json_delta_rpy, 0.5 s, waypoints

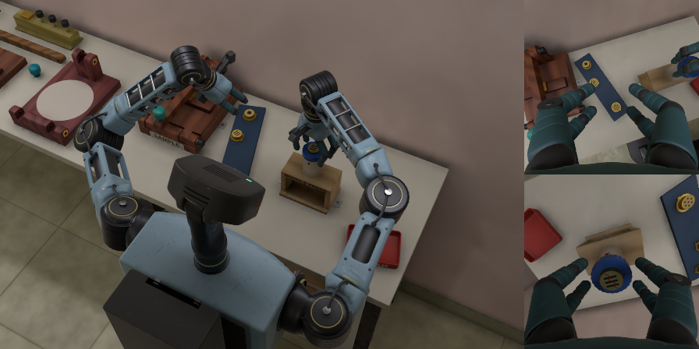R 527 -1 189, 0 0 -100, 27 96 0, 62, tips 19 -39 131, 19 39 131, -19 39 131, -19 -39 131. L 509 224 283, 49 -17 -86, -32 -95 0, 44, tips 19 30 131, 19 -30 131, -19 -30 131, -19 30 131. Base. Camera -400 -366 1399, 53 29 -80, 47 -88 -1

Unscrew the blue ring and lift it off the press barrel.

{"right": {"position": {"x": -1.5, "y": 0.3, "z": -1.2}, "grip": 0.33, "thumb": {"thumb_x": 0.0, "thumb_y": 12.5, "thumb_z": 0.0}, "index": {"index_x": 0.0, "index_y": -13.3, "index_z": 0.0}, "middle": {"middle_x": 0.0, "middle_y": -13.3, "middle_z": 0.0}, "ring": {"ring_x": 0.0, "ring_y": 13.3, "ring_z": 0.1}}, "left": {"position": {"x": -0.1, "y": 0.3, "z": -0.1}, "rotation": {"roll": -0.4, "pitch": -0.4, "yaw": 0.0}, "grip": 0.40, "thumb": {"thumb_x": 0.0, "thumb_y": 0.8, "thumb_z": 0.6}, "index": {"index_x": 0.0, "index_y": -0.4, "index_z": 0.1}, "middle": {"middle_x": 0.0, "middle_y": -0.4, "middle_z": 0.1}, "ring": {"ring_x": 0.0, "ring_y": 0.1, "ring_z": 0.0}}}
